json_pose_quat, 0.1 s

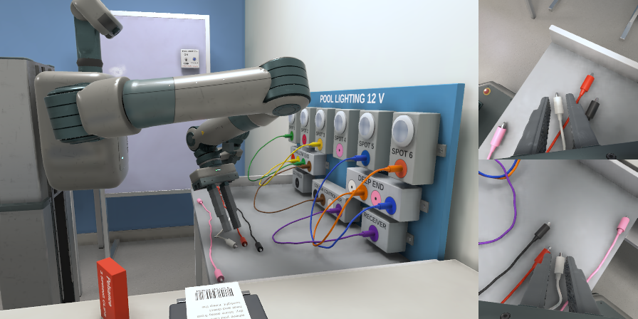R 412 -170 57, 25 -44 -87, -87 -49 0, 22. L 433 310 56, -30 40 -87, 80 61 0, 26. Base. Camera 259 -982 388, 21 96 -18, 98 -21 0
{"right": {"position": [0.412, -0.170, 0.057], "rotation": [0.130, 0.835, -0.486, 0.225], "gripper": 0.022}, "left": {"position": [0.433, 0.310, 0.056], "rotation": [0.231, -0.429, -0.866, -0.116], "gripper": 0.026}, "base": [0.000, 0.000, 0.000]}

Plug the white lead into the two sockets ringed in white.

{"right": {"position": [0.409, -0.172, 0.055], "rotation": [0.133, 0.830, -0.494, 0.221]}, "left": {"position": [0.430, 0.312, 0.054], "rotation": [0.233, -0.417, -0.871, -0.113]}}
